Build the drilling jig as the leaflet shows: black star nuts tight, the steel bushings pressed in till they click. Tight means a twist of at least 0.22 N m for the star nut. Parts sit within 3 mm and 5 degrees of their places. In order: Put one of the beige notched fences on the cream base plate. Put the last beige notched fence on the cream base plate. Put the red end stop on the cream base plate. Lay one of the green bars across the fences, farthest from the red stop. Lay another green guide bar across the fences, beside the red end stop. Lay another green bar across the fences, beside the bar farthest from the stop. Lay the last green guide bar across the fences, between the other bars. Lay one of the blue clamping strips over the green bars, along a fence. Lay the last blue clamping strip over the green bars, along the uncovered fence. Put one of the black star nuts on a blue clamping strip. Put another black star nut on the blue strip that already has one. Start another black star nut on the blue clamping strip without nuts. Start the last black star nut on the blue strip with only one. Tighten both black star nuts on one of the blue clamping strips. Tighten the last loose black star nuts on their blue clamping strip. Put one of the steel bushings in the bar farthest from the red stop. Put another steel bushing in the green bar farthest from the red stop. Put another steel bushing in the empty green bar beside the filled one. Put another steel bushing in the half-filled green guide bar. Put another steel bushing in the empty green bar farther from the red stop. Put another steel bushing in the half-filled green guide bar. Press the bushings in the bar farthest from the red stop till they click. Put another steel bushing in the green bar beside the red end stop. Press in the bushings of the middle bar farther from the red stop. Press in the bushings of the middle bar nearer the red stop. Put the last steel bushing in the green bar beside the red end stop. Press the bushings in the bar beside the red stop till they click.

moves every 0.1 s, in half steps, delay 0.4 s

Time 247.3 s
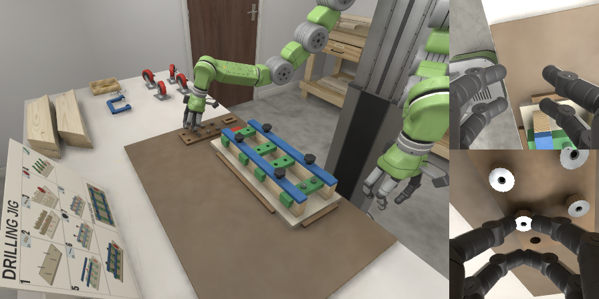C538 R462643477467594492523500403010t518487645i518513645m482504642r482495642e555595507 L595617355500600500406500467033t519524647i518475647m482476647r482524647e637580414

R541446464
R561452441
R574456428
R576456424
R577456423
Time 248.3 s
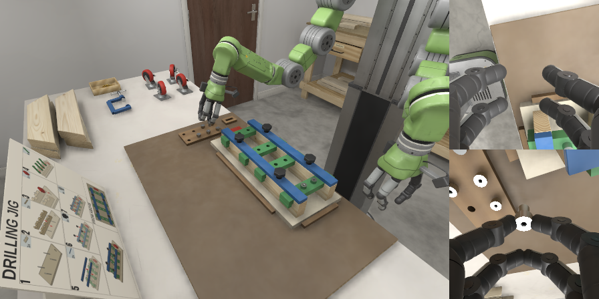C538 R485620454466594492523500403010t518487645i518513645m482504642r482495642e564595497 L595617355500600500406500467033t519524647i518475647m482476647r482524647e637580414

R583482421
R583492421
R582504423
R580512422
R582520423
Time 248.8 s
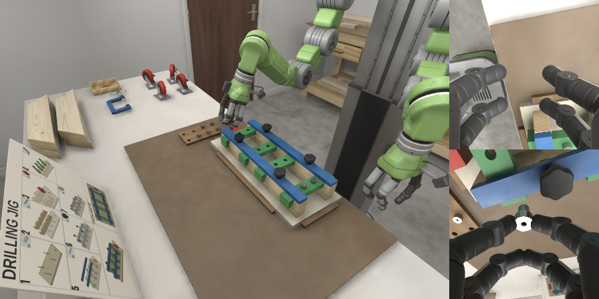C538 R505613433467594492523500403010t518487645i518513645m482504642r482495642e571593488 L595617355500600500406500467033t519524647i518475647m482476647r482524647e637580414

R580522425
R575524431
R566522437
R544526461
R522528483
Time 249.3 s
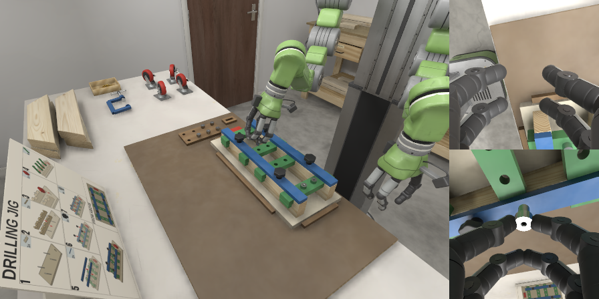C538 R526617412467594493523500403010t518487645i518513645m482504642r482495642e580592478 L595617355500600500406500467033t519524647i518475647m482476647r482524647e637580414

R505520499
Ri500461475
R500498504
hold
hold
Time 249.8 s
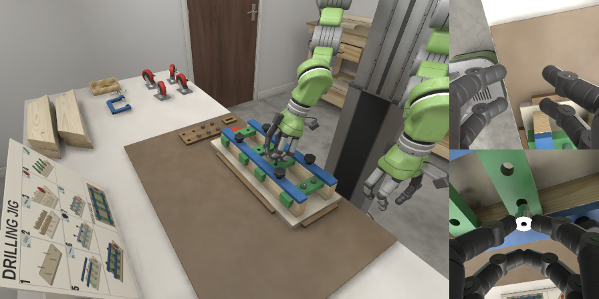C538 R536623402467594492523500403010t518487645i518513645m482504642r482495642e584592474 L595617355500600500406500467033t519524647i518475647m482476647r482524647e637580414

hold
hold
R500498504
hold
hold
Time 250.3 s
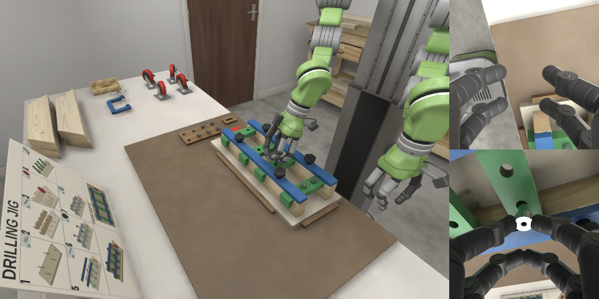C538 R536623403467594492523500403010t518487645i518513645m482504642r482495642e584592474 L595617355500600500406500467033t519524647i518475647m482476647r482524647e637580414

hold
R501500505
R501502505
R501506505
R500508504
R500510504
R501510503
